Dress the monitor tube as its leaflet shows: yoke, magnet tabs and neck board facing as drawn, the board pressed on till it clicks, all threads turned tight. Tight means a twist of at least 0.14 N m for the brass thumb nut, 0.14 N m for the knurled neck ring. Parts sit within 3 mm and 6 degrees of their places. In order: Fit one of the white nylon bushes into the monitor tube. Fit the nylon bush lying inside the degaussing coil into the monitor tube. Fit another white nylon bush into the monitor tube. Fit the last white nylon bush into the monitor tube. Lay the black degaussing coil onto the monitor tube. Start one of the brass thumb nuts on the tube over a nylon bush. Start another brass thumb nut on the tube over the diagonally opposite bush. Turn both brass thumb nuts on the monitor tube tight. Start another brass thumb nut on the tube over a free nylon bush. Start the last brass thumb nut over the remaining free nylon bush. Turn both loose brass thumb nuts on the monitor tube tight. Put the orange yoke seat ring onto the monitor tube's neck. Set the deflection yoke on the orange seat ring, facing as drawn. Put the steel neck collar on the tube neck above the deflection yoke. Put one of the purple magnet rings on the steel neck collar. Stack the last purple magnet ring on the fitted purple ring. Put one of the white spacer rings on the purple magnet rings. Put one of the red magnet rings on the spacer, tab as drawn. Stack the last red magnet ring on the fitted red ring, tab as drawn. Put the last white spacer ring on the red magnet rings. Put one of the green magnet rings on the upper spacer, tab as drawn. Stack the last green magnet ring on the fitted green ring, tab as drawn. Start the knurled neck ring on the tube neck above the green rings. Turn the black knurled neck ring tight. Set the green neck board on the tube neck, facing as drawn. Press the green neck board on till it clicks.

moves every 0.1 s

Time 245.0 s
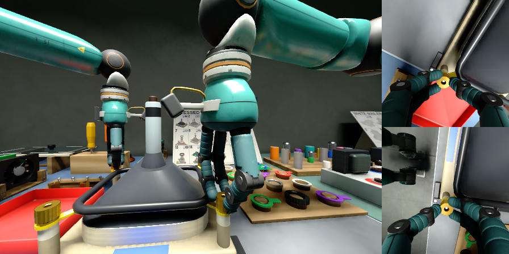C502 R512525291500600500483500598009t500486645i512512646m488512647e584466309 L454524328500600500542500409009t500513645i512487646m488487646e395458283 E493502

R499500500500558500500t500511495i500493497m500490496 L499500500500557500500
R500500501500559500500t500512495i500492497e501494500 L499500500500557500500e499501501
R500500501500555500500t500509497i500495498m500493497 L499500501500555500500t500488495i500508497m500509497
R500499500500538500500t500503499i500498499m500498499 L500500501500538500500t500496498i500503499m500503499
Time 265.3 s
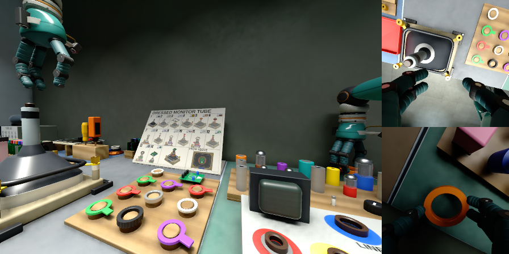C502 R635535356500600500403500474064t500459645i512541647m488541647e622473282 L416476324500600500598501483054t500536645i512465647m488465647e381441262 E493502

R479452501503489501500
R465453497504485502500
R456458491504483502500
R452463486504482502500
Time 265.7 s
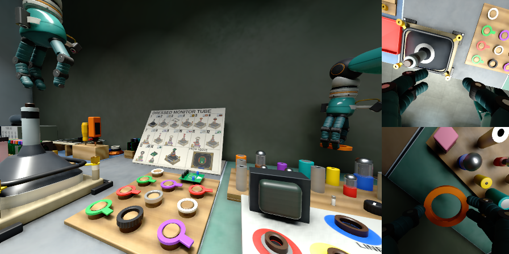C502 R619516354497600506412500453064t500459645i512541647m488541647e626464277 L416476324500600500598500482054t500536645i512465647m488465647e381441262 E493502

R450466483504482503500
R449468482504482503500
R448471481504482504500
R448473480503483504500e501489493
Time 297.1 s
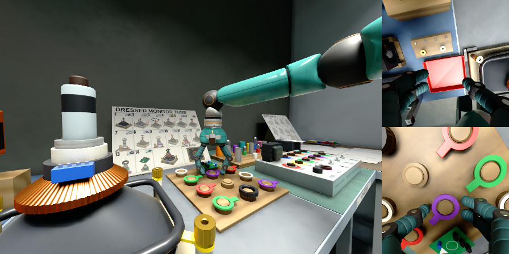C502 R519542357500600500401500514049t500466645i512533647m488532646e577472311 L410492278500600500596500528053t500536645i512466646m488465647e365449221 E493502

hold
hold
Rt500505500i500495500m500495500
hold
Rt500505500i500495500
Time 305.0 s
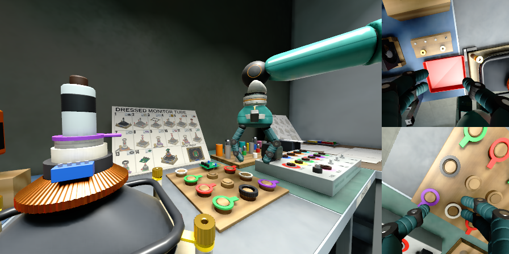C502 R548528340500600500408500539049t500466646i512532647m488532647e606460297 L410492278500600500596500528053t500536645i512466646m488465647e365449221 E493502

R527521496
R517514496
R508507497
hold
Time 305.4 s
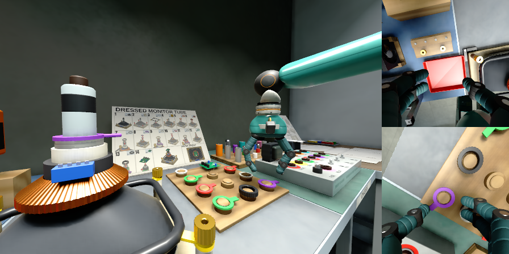C502 R554533339500600500408500539049t500466646i512532647m488532647e612461293 L410492278500600500596500528053t500536645i512466646m488465647e365449221 E493502

hold
R500499500500501500500
hold
hold
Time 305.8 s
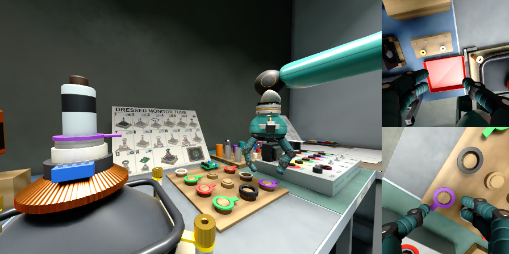C502 R554533339500600500408500540049t500466646i512532647m488532647e612461292 L410492278500600500596500528053t500536645i512466646m488465647e365449221 E493502

R500506499
R500513499
R501519498
R501520498
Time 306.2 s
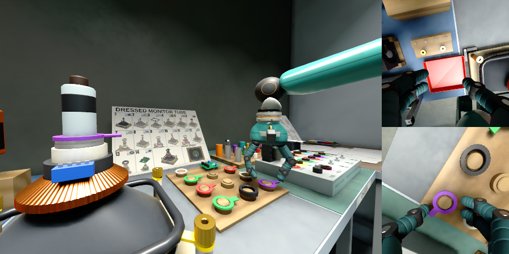C502 R555539338500600500408500540049t500466646i512532647m488532647e612463293 L410492278500600500596500528053t500536645i512466646m488465647e365449221 E493502

R500516499
R500510500
R500505501
hold
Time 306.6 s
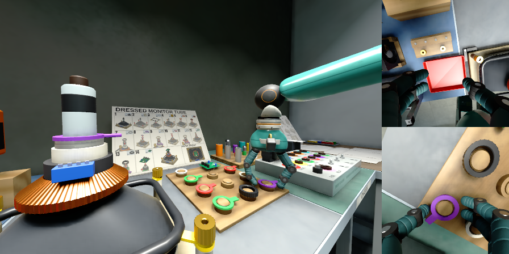C502 R555543338500600500408500540049t500466646i512532647m488532647e611465293 L410492278500600500596500528053t500536645i512466646m488465647e365449221 E493502

hold
Rt500505500i500496500m500496500
Ri500495500m500495500
Rt500506500i500495500m500495500
Rt500505500i500495500m500495500
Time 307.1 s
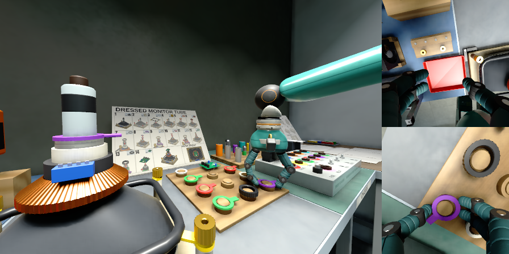C502 R555543338500600500408500540040t500471646i512528647m488528647e611465293 L410492278500600500596500528053t500536645i512466646m488465647e365449221 E493502

Rt500503499i500498499m500498499
Rt500506498i500496499m500495499
Rt500509497i500494498m500493498
hold
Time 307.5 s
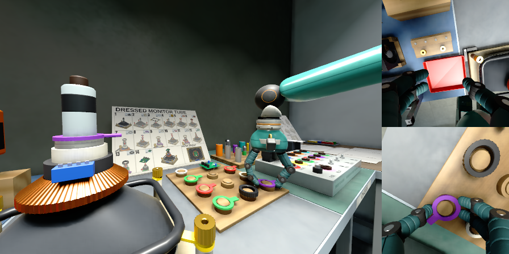C502 R555543338500600500408500540037t500473645i512527646m488527646e611465293 L410492278500600500596500528053t500536645i512466646m488465647e365449221 E493502

Rt500509498i500493499
Rm500493499
hold
R500498500
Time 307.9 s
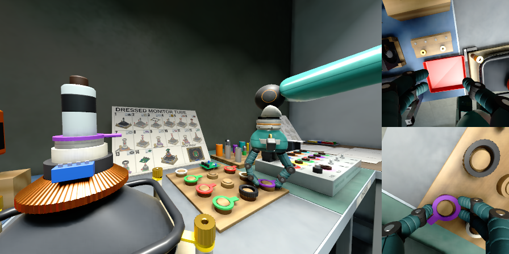C502 R555543338500600500408500540037t500473645i512527647m488527647e612465293 L410492278500600500596500528053t500536645i512466646m488465647e365449221 E493502

R500491499
R497483498
R486475492500498500500
R475470484500497499500e491486505 Le500500499
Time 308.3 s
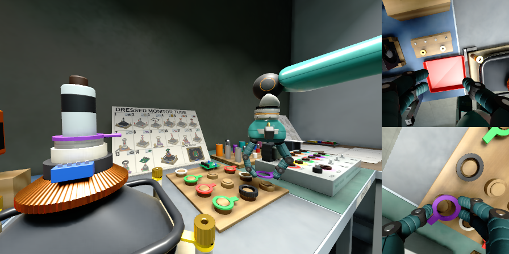C502 R551534336500600500408500538037t500473645i512527647m488527647e611463293 L410492278500600500596500528053t500536645i512466646m488465647e365449221 E493502

R466465478500496499500e486483508
R461462476500496500500
R459461474499496500500
R459461474499496500500
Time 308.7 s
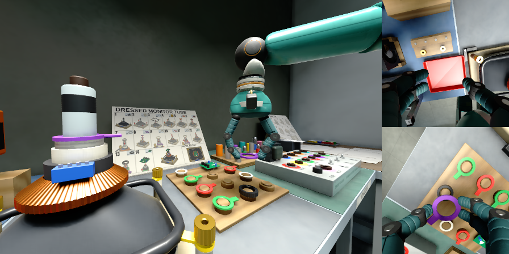C502 R534518325500600500405500533037t500473645i512527647m488527647e604456297 L410492278500600500596500528053t500536645i512466646m488465647e365449221 E493502

R459462474500496500500
R459463474500496500500e469480512
R458464473499496500500e466478511
R457464473499496501500e464478509
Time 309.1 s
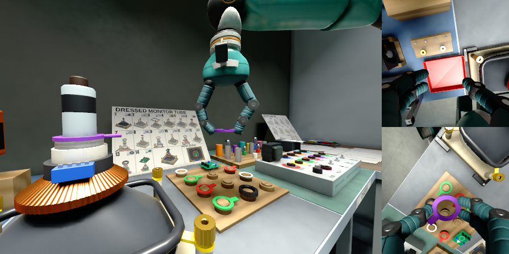C502 R515502313500600500404500527037t500473645i512527647m488527647e591448302 L410492278500600500596500528053t500536645i512466646m488465647e365449221 E493502

R457465473500496501500
R456467473500496500500
R455469472499496500500
R454472471499496500500
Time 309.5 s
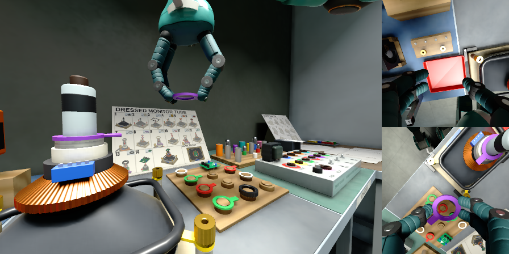C502 R496487302500600500402500521037t500473645i512527647m488527647e572439305 L410492278500600500596500528053t500536645i512466646m488465647e365449221 E493502

R452476470500495500500e451480496
R452482469500495501500e450482493
R455493471500497501500e454489493
R461504476500498500500e459495493
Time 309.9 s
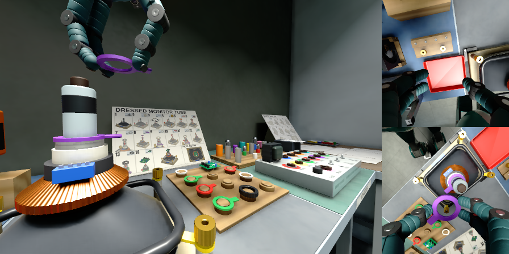C502 R476482289500600500401500515037t500473645i512527647m488527647e551432303 L410493278500600500596500528053t500536645i512466646m488465647e365449221 E493502

R473511484e472501496
R484512490
R494507496
hold
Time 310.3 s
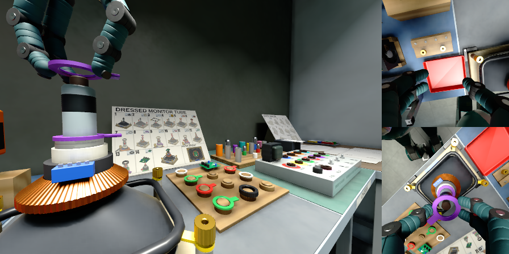C502 R470485285501600500401501515037t500473645i512527647m488527647e541432302 L410492278500600500596500528053t500536645i512466646m488465647e365449221 E493502

R500500500
R500500500
R500501500
R500505501
R500510501500501501500
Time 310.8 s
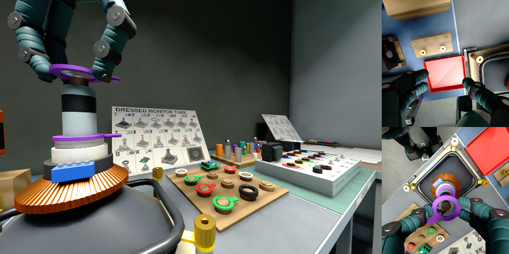C502 R469487285500600500401500515037t500473645i512527647m488527647e542433302 L410492278500600500596500528053t500536645i512466646m488465647e365449221 E493502

R500514500
R500517500
R500524500
R500529501
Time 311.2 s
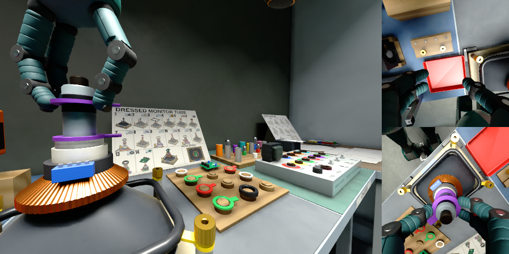C502 R470496285500600500401500516037t500473645i512527647m488527647e542437304 L410492278500600500596500528053t500536645i512466646m488465647e365449221 E493502

R500526501
R499518500t500506499i500495499m500494499
R499509500t500502500i500498500m500498500
R500503500t500499500i500501500m500501500
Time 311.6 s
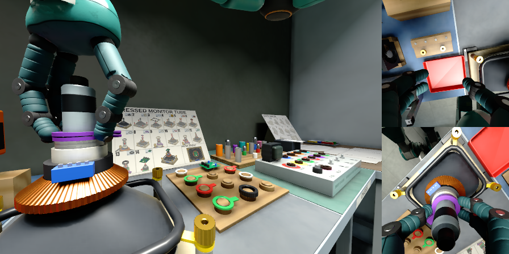C502 R469502285500600500401500515038t500472646i512527647m488527647e541441306 L410492278500600500596500528053t500536645i512466646m488465647e365449221 E493502

Rt500498500i500503500m500503500
Rt500497500i500504500m500504500
Rt500496500i500505500m500505500
hold
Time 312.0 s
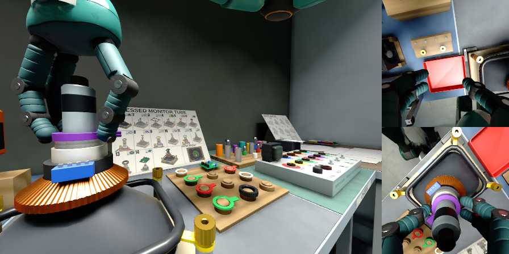C502 R469502285500600500401500515046t500468646i512531647m488532647e541441306 L410492278500600500596500528053t500536645i512466646m488465647e365449221 E493502

Rm500502500
Ri500501500
Rt500499500
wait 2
R500491500e500493497
R500483503t500501500i500499500m500499500e501488495
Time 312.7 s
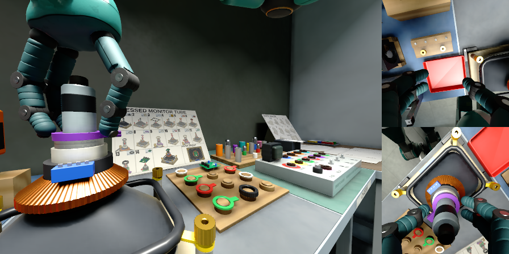C502 R469500285500600500401500516049t500466646i512533647m488533647e541440305 L410492278500600500596500528053t500536645i512466646m488465647e365449221 E493502

R500482518
R500486537500501500500
R502495552
R505504559
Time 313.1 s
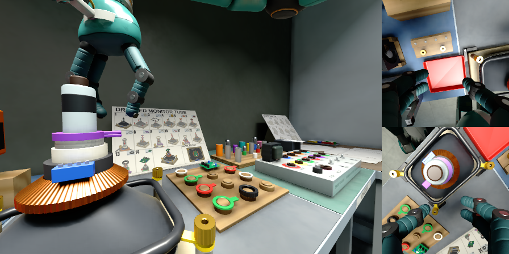C502 R470496303500600500401500516048t500467646i512532647m488532647e544440306 L410492278500600500596500528053t500536645i512466646m488465647e365449221 E493502

R507513560500501500500e508515507
R509518559e505514506
R511524557
R513528555500501500500
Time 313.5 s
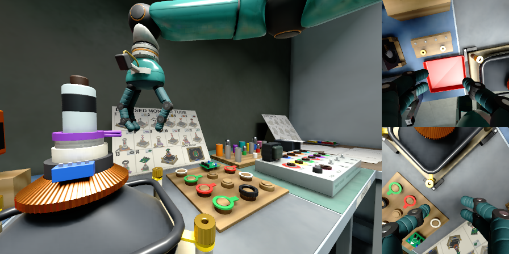C502 R475504328500600499402500517048t500467646i512532647m488532647e547447309 L410492278500600500596500528053t500536645i512466646m488465647e365449221 E493502

R514531552
R515533550501501500500
R517536548e498522504
R519537545501501500500e497522503
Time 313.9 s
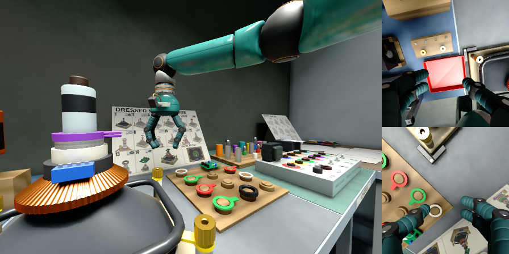C502 R482520350500600499402500519048t500467646i512532647m488532647e546458311 L410492278500600500596500528053t500536645i512466646m488465647e365449221 E493502

R520536538e498523503
R520533529e502519502
R519523518
R515514508
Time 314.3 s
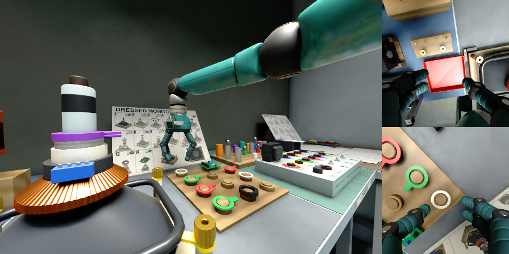C502 R491532361500600500402500519048t500467646i512532647m488532647e546466313 L410492278500600500596500528053t500536645i512466646m488465647e365449221 E493502

R508507502
R502503500
R500500500
hold
hold
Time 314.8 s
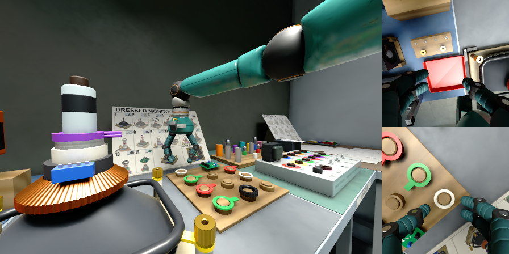C502 R492533361500600500402500519048t500467646i512532647m488532647e548467313 L410492278500600500596500528053t500536645i512466646m488465647e365449221 E493502

hold
R501506500
R501513499
R502518499
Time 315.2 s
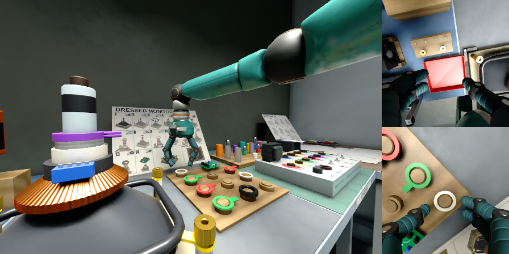C502 R492537361500600500402500519048t500467646i512532647m488532647e549469313 L410492278500600500596500528053t500536645i512466646m488465647e365449221 E493502

R501519500
R501516500
R500510500
hold
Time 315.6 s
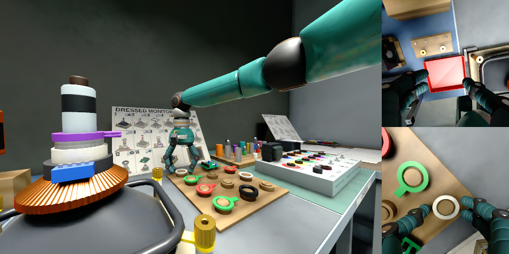C502 R493543361500600500402500519048t500467646i512532647m488532647e549472313 L410492278500600500596500528053t500536645i512466646m488465647e365449221 E493502

hold
R500500500t500505500i500495500m500495500
hold
Rt500506500i500495500m500494500
Rt500505500i500495500m500495500
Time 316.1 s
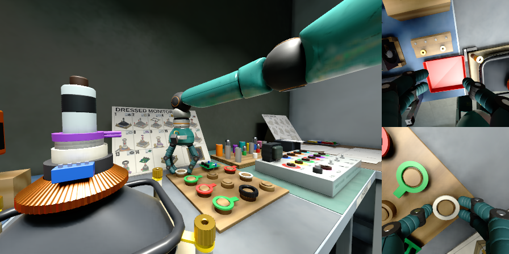C502 R493543361500600500402500519038t500472646i512527647m488527647e549473313 L410492278500600500596500528053t500536645i512466646m488465647e365449221 E493502

Rt500504499i500497499m500497499
Rt500506498i500496499m500495499
Rt500509497i500494498m500493498
hold
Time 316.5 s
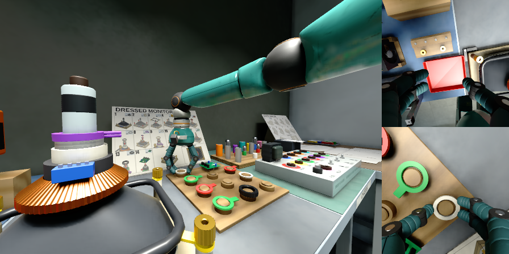C502 R493543361500600500402500519035t500474645i512526646m488526647e549473313 L410492278500600500596500528053t500536645i512466646m488465647e365449221 E493502

Rt500509498i500493499m500492498
hold
hold
R500491500
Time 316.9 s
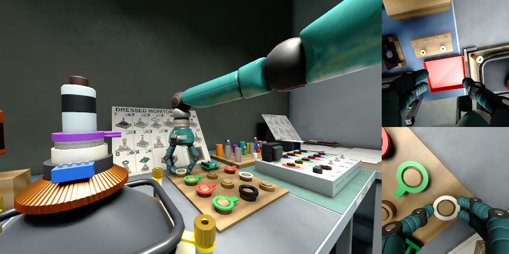C502 R493542361500600500402500519035t500474645i512526647m488526647e549473313 L410492278500600500596500528053t500536645i512466646m488465647e365449221 E493502

R499480498
R496467488
R493459476e512472499
R490453466e511468498
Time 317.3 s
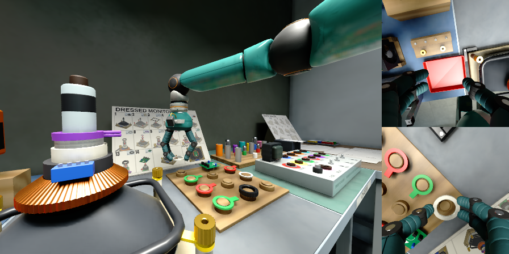C502 R490527354500600500402500519035t500474645i512526647m488526647e552464313 L410492278500600499596500528053t500536645i512466646m488465647e365449221 E493502

R489452460e511469496
R488452456e507471495
R487455454e502472494
R485456453e498470492
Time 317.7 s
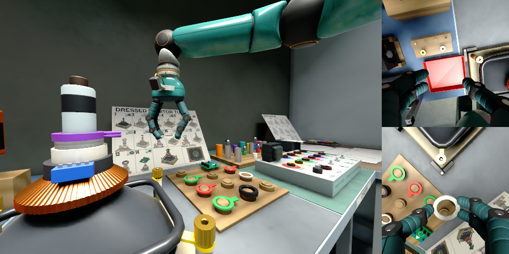C502 R485507334500600500402500519035t500474645i512526647m488526647e555451311 L410492278500600500596500528053t500536645i512466646m488465647e365449221 E493502

R486459451
R485461450
R485465448
R484470445
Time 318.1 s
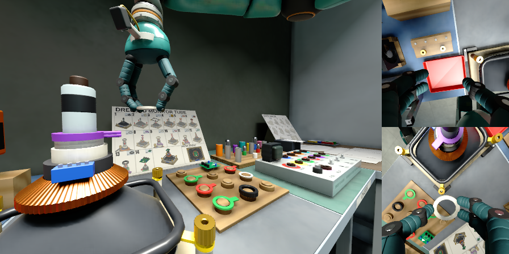C502 R478490312500600500402500520035t500474645i512526647m488526647e553440307 L410492278500600499596500528053t500536645i512466646m488465647e365449221 E493502

R483475443e483477488
R483484445e481480488
R485493451e481486490
R489500463
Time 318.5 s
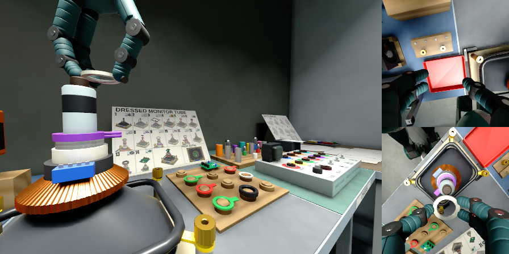C502 R471484290500600500402500520035t500474645i512526647m488526647e545432302 L410493278500600500596500528053t500536645i512466646m488465647e365449221 E493502

R493503477500500500500
R496504489
hold
R500500500
hold
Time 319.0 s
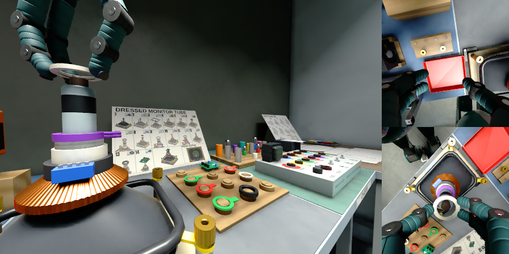C502 R469485285500600500402500520035t500474645i512526647m488526647e542431301 L410493278500600500596500528053t500536645i512466646m488465647e365449221 E493502

R501500500499500500500
R501504501498500501500
R501508501498500502500
R501512501
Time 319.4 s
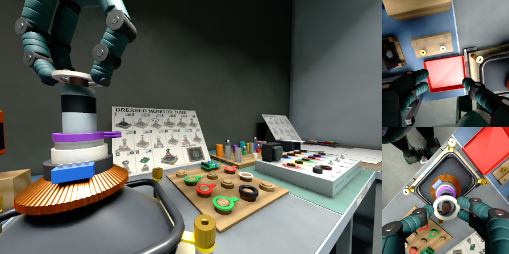C502 R470488285498600498402499520035t500474645i512526647m488526647e543433302 L410493278500600500596500528053t500536645i512466646m488465647e365449221 E493502

R500516500
R499523500
R500527500
R500523501
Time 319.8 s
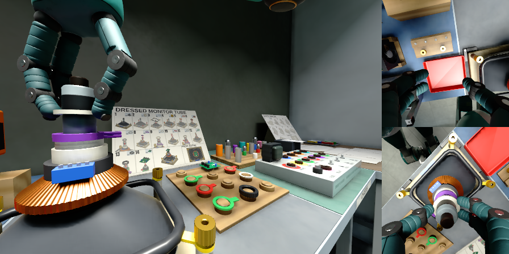C502 R470498285498600498402499520035t500474645i512526647m488526647e543438305 L410493278500600500596500528053t500536645i512466646m488465647e365449221 E493502

R500517500t500506498i500494498m500494498
R500509500t500502500i500498500m500498500
Rt500499500i500501500m500501500e500498499
Rt500498500i500503500m500503500
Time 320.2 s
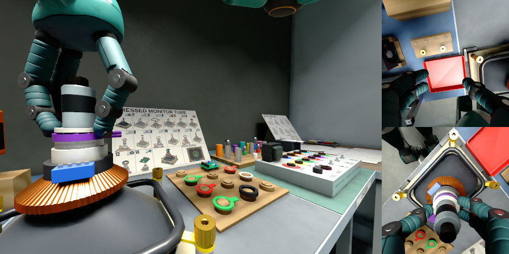C502 R470501285498600498402499520037t500472646i512527647m488527647e543439305 L410492278500600500596500528053t500536645i512466646m488465647e365449221 E493502

Rt500497500i500504500m500504500
Rt500496500i500504500m500504500
Rt500496500i500504500
Rm500502500
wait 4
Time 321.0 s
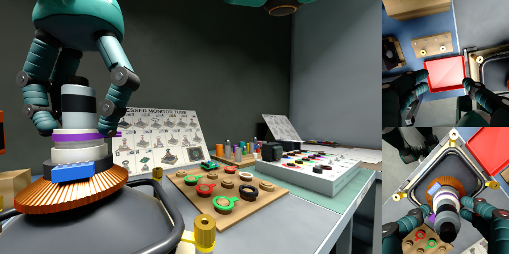C502 R470501285498600498402499520047t500467646i512532647m488531647e543439305 L410492278500600500596500528053t500536645i512466646m488465647e365449221 E493502

R500491500t500499500i500501500m500501500
R501484503
R503484518500501500500
R508491534500502500500m500501500
